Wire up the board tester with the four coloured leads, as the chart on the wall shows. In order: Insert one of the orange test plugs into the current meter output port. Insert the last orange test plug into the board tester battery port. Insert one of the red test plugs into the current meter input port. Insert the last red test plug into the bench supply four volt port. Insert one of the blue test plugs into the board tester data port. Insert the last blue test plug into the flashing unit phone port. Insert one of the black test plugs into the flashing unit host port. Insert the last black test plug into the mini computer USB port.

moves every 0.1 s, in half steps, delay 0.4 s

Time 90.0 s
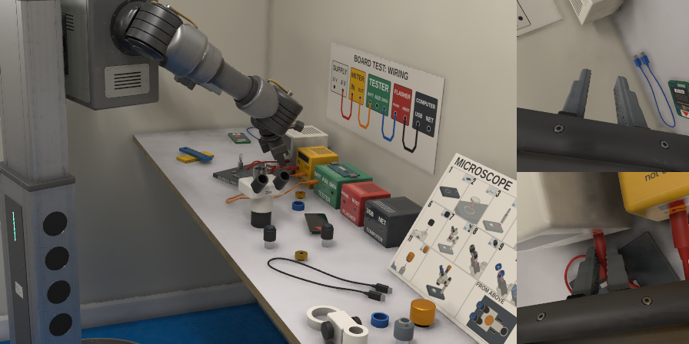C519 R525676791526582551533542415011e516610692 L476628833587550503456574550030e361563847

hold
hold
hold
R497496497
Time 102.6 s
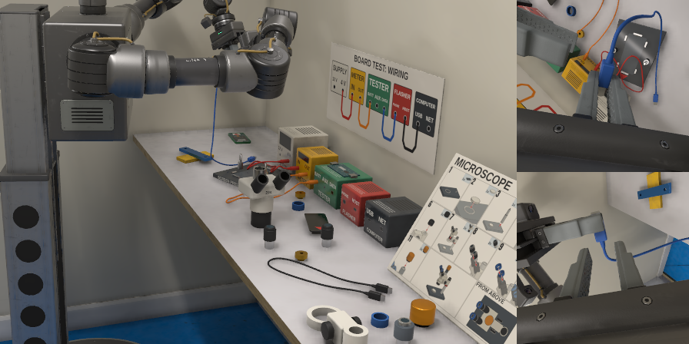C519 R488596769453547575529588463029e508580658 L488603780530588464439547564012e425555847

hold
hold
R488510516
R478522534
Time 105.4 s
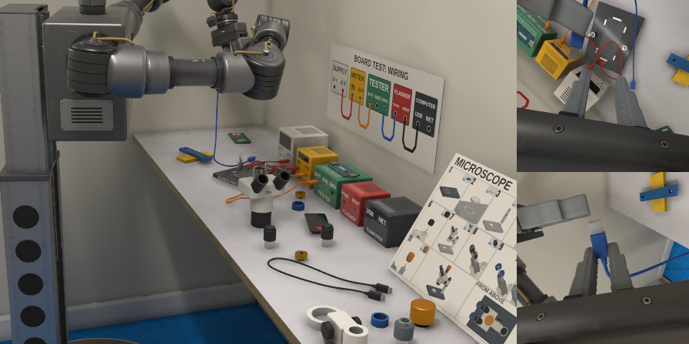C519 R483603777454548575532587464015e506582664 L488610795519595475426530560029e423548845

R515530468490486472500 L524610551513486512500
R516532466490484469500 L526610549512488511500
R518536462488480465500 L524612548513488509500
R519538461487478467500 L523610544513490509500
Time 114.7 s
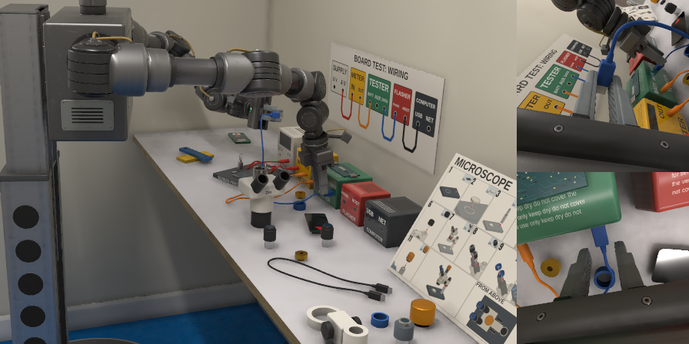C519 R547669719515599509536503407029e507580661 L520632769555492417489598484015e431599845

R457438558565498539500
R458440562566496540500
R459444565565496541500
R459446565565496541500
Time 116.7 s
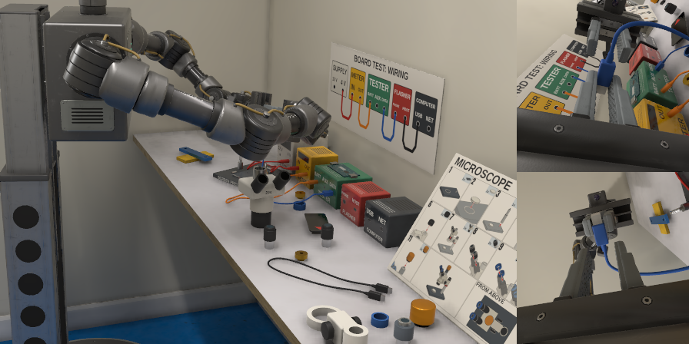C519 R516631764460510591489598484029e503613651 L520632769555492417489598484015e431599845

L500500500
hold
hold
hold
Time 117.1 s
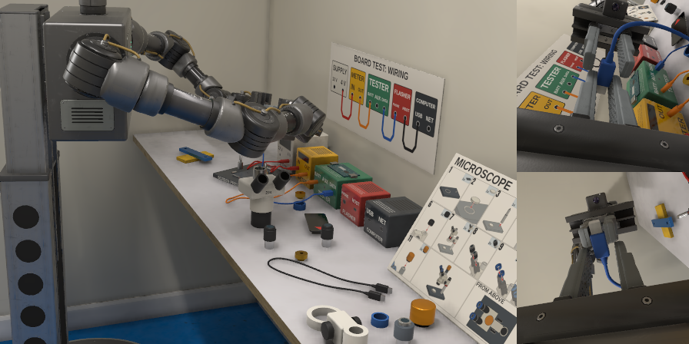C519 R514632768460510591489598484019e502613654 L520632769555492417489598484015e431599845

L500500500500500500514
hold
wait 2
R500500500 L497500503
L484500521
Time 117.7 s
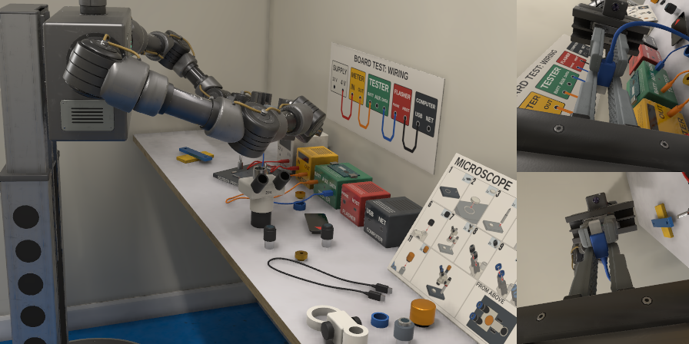C519 R514632768460510591489598484015e502613654 L520632769555492417489598484020e431599845

R500502497499500499500 L469500542501500501500
R509510481490502494500 L455490545504502504500
R520520462481504486500e520476459 L446478537506504508500
R534528437466506475500e531450444 L451468516506504508500
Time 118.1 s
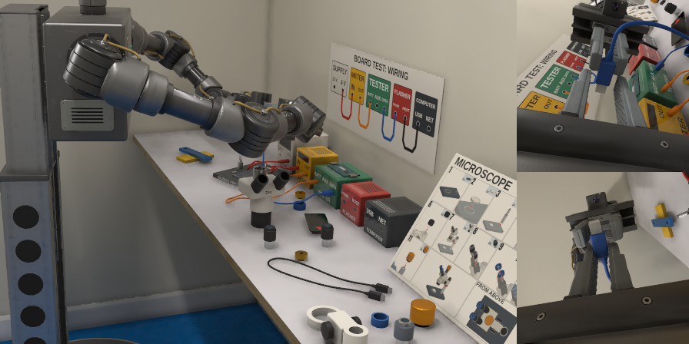C519 R514632768460510591489598484015e502613654 L520632770555492417489598484029e430599846

R540534421451506468500 L462466498507504507500
R544532416442506462500 L471468490506504505500
R543530418441504461500 L477472490503504505500
R542528422440504463500 L478474491503504505500
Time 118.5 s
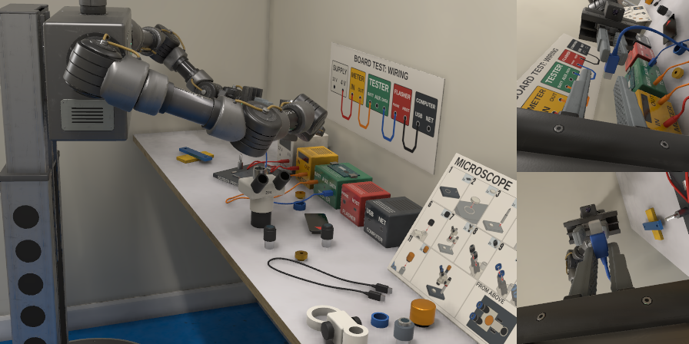C519 R518636761464527589499595470015e506608646 L509629779554498416485598488029e418591850

R542526422440502463500 L480474490504502504500
R542524419437500463500 L481474488504502504500
R540524418435500464500e499414550 L479472487504502504500
R542530417436500467500e488428562 L477470487503502503500
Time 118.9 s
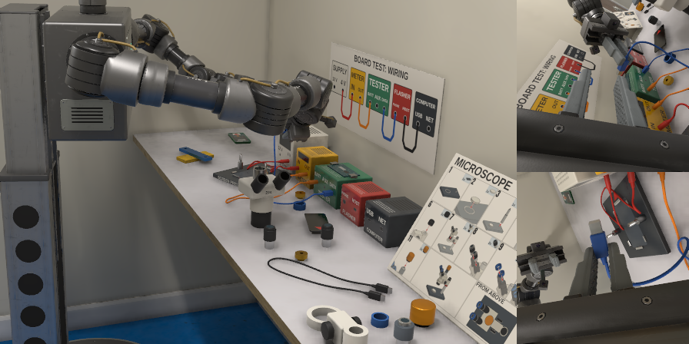C519 R527642745479565573519576438015e511590640 L504623777552503415481598491029e411586852

R543536418440500468500 L477468487502502504500
R539548425453500477500 L472464486503502505500
R533560438469500486500 L471460485504502504500
R522560460485500492500 L475468486
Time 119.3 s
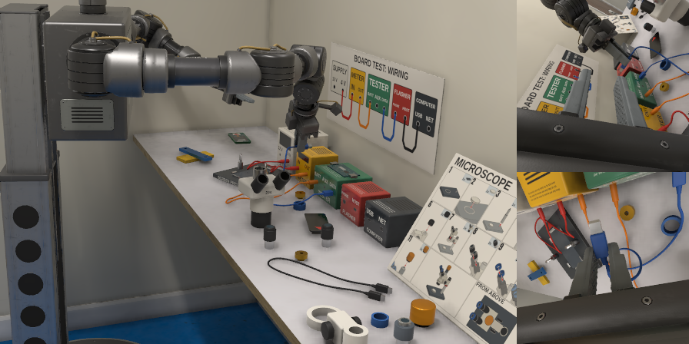C519 R536647728501593536534533412015e510573649 L499617774551507414478597495029e406583853

R509550484 L484476491
R503530497 L490486496
R500516500
L499498501
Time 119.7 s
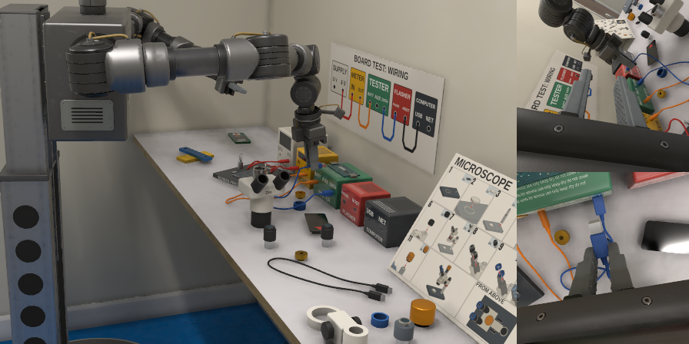C519 R544658713516599507536501407015e509574655 L493609772550510414475597497029e399580853

hold
hold
hold
R510518482
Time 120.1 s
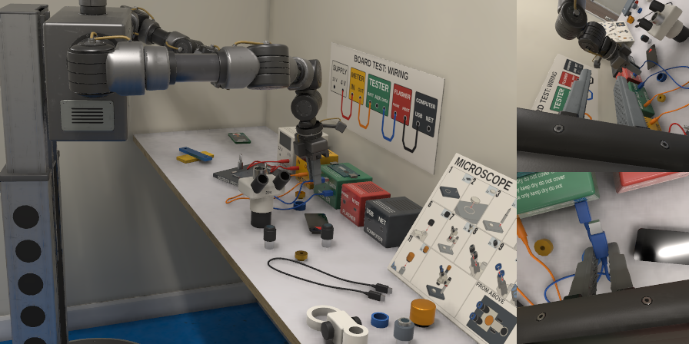C519 R545664712517598506536500407015e509577655 L491607771550511414475597497029e398580853

R525536463
R531546453
R530542457
R523532467500500500500
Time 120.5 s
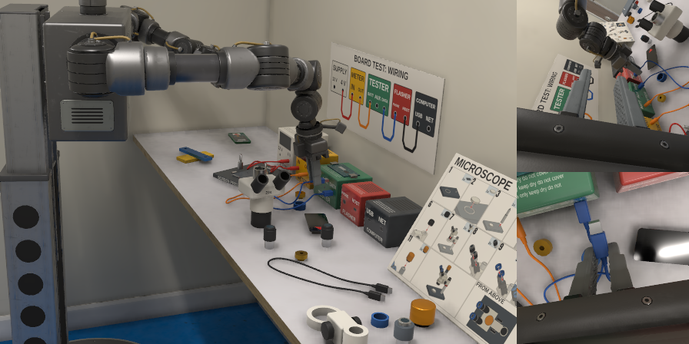C519 R546665711517598506536500407015e509578655 L491607771550510414475597497029e398580853

R520520480
R514508493
R513504501
R513500503
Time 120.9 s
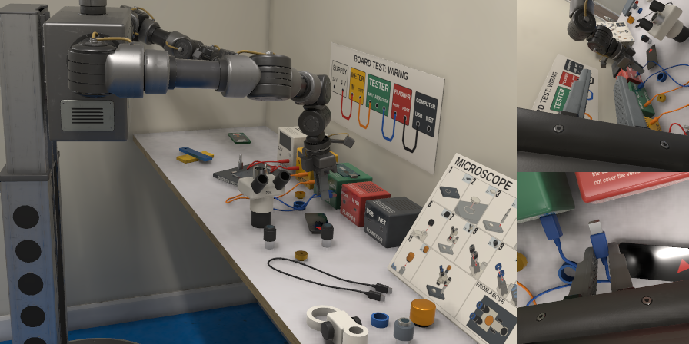C519 R551674703516598506536500407015e510584650 L492607771550511414475597497029e398580853

R513500503
R516500506
R519500509
R515500508500500500500
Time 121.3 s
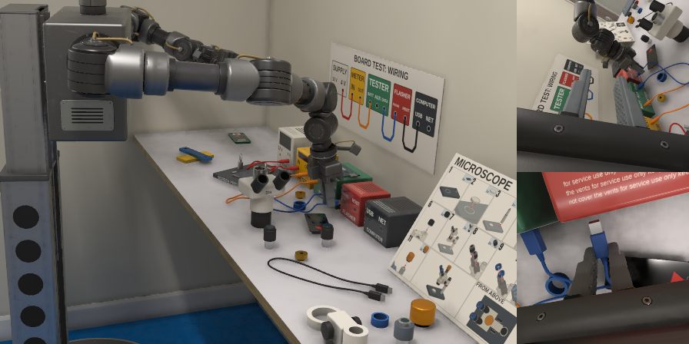C519 R555675701516598506536500407015e510585652 L492607771550510414475597497029e398580853

hold
R509502505
hold
hold
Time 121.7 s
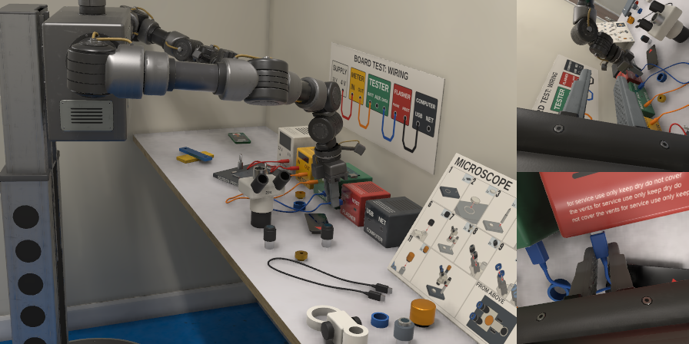C519 R557675702516599506536500407015e508586656 L491607771550510414475597497029e398580853

R517502507
R526502510
R525502511
hold
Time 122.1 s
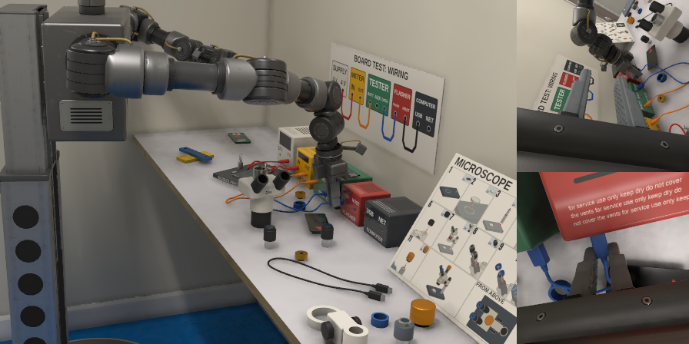C519 R557675702515599506536500407015e508586656 L491607771550510414475597497029e398580853

hold
R507502504
R500502500
R497502500
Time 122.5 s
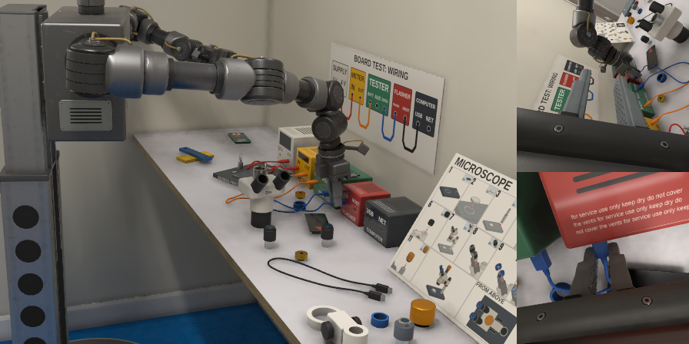C519 R558675703514599505536500407015e507587660 L491607771550510414475597497029e398580853

hold
R497500500
hold
hold
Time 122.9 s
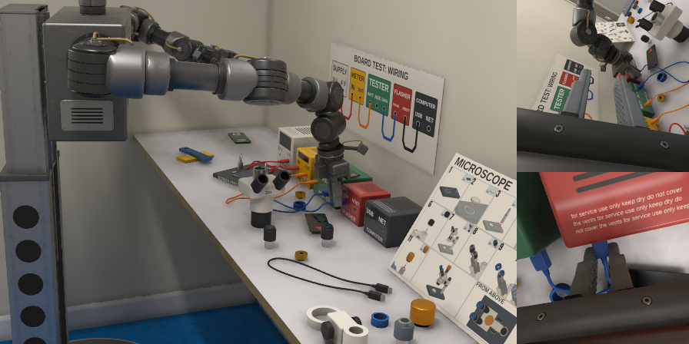C519 R558675703516599506536500407015e508586656 L492607771550510414475597497029e398580853

R500500500
R500500500500500500514
R501500501
R501500501
hold
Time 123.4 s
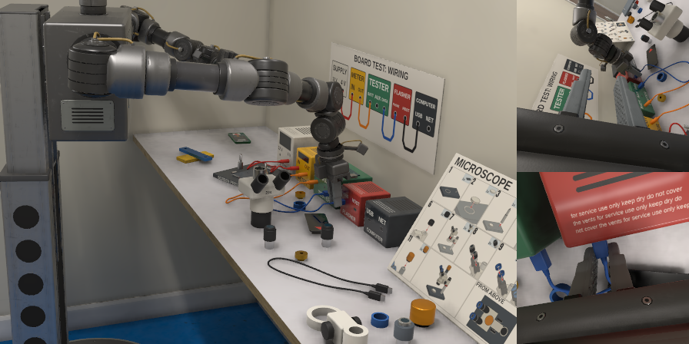C519 R558675703516598506536500407015e508586656 L492607771550510414475597497029e398580853

R496496499
R483474493e511472472
R469450486500496500500e517454451
R466436484499480501500e515444449
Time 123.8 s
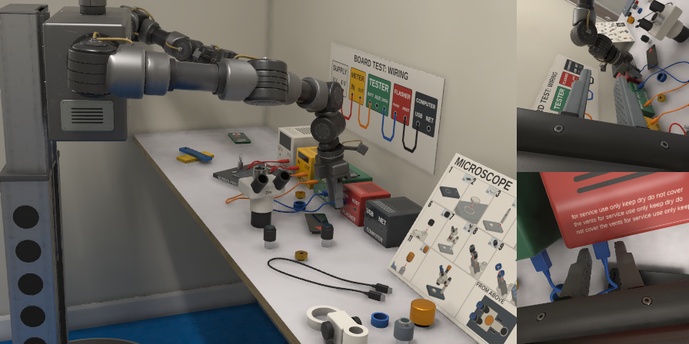C519 R559675703516598506536500407029e508586657 L492607771550510414475597497029e398580853

R472434483496462502500
R481440483494444500500
R483452483494430500500
R489468479494424500500
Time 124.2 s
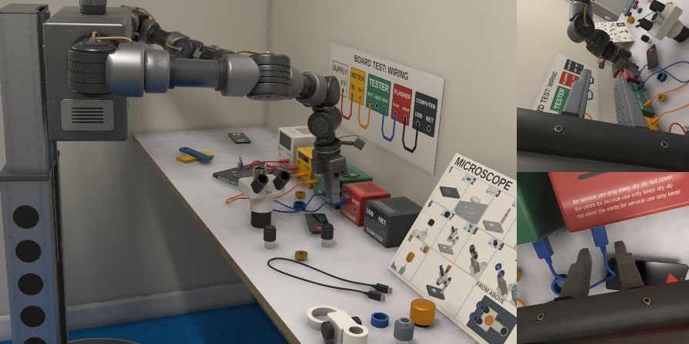C519 R553666701516599507542499409029e511578648 L492607771550510414475597497029e398580853

R493478478494422500500
R494484476494422498500e499468477
R497490476496424496500e497466479
R497490476497428497500
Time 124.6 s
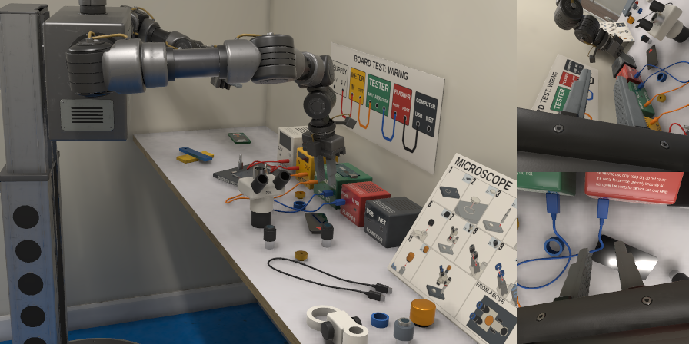C519 R550657697513599509575496434029e512568641 L492607771550510414475597497029e398580853

R496490475499436499500
R497486473499454499500
R496482475499472499500
R496488486500486500500
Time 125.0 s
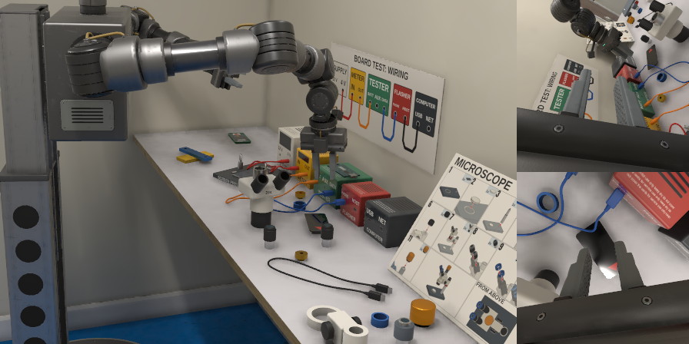C519 R549654692509599512599493485029e511561636 L492607771550510414475597497029e398580853

R498496496500494500500
hold
L500500500
hold
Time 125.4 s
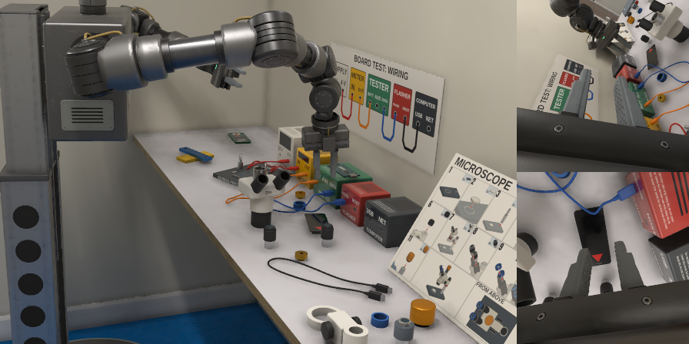C519 R548650687506599513598492516029e511558631 L492607771550510414475597497029e398580853

B500500496
B500500489
B500500481
B500500474
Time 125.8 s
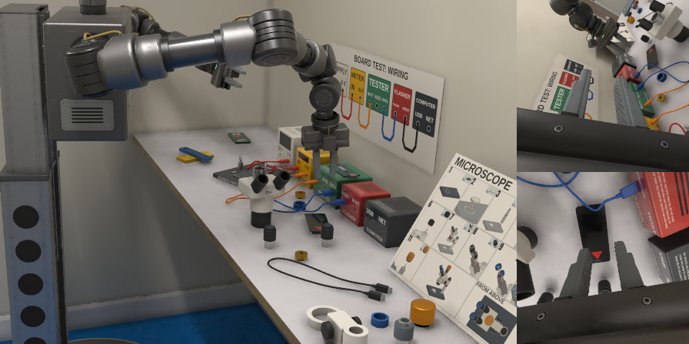C519 R548650687506599513598492517029e511558631 L492607771550510414475597497029e398580853

R501500496 B500500467
L501500496 B500500461
B500500454
R499500499 B500500448
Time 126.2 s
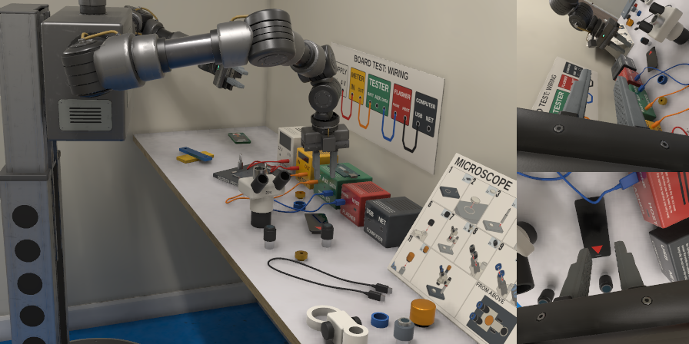C519 R548650679507599513599492512029e508558625 L495607766545510411475597498029e406580852

B500500443
B500500438
B500500432
R500500497500502500500 B500500428
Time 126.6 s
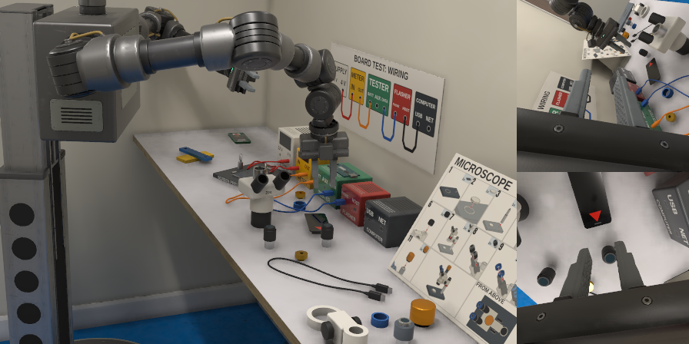C519 R545650657508599512600492498029e497558609 L505607750532510406475597502029e429580849

L500498497500502500500 B500500425
B500500423
B500500420
B500500418
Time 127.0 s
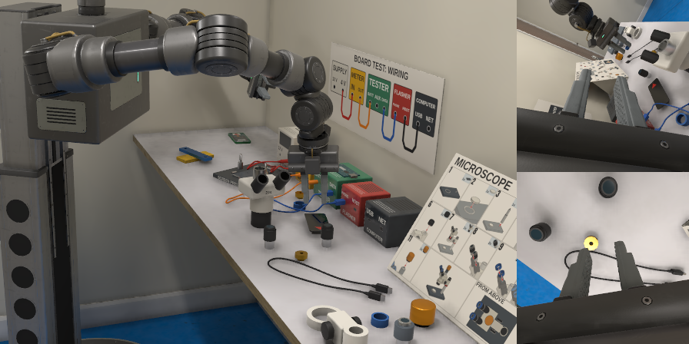C519 R536650631510599510598492481029e478558589 L514607730515510402475597506029e460580838

B500500417
B500500418
B500500417
B500500419
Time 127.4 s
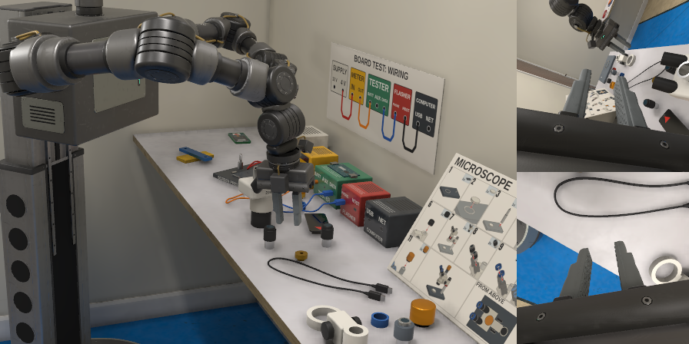C519 R518650598512599507590492457029e451558571 L519607699490510401478597512029e494580817

B500500421
B500500424
R499498501 B500500425
B500500430
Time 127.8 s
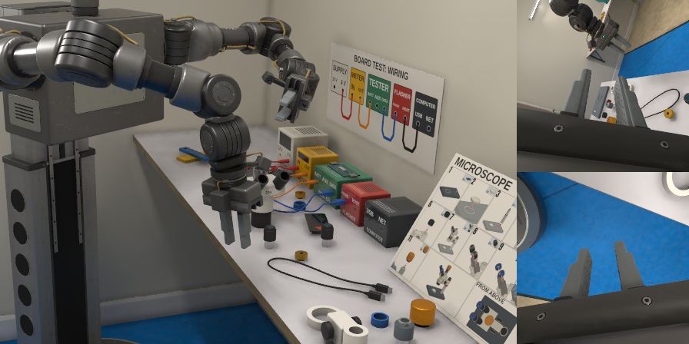C519 R486650566514599503574492434029e419558560 L516607663463510408482597518029e522580787

B500500435
B500500440
R501500501 B500500446
B500500451
